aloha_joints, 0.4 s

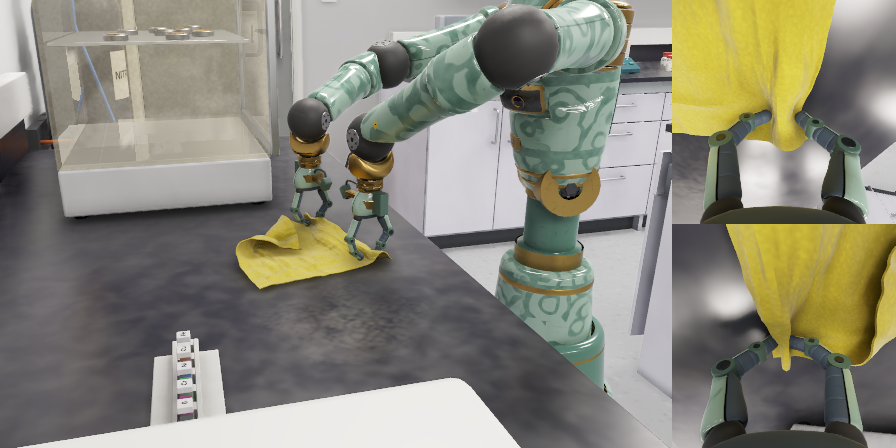R joints 81 -5 -100 55 85 -76 31, 435 83 8, -1 0 -100, 86 51 -1, 6, tips 0 -10 93, 0 7 93. L joints 99 58 -125 112 80 -60 87, 345 224 9, 0 0 -100, -86 -51 0, 18, tips 0 14 94, 0 -15 95. Torso joints 397. Camera 397 1079 355, 0 -94 -33, -100 0 0
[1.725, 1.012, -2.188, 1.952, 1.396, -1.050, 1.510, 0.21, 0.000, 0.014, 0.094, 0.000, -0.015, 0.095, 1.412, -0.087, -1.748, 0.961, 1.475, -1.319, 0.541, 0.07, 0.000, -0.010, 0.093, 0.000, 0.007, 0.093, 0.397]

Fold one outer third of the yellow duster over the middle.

[1.714, 1.009, -2.192, 1.950, 1.386, -1.042, 1.516, 0.00, 0.000, 0.000, 0.091, 0.000, 0.003, 0.090, 1.407, -0.080, -1.752, 0.977, 1.465, -1.303, 0.553, 0.00, 0.000, -0.002, 0.092, 0.000, -0.001, 0.091, 0.396]
